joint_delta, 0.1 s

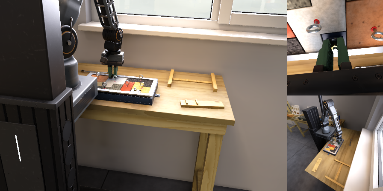R joints 21 25 132 1 23 155, 370 -116 62, 0 1 -100, -5 100 1, 12. Torso joints 515. Base. Camera -794 -443 497, 90 14 -41, 17 -99 4

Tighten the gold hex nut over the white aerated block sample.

R500500500500500532515 B500500500
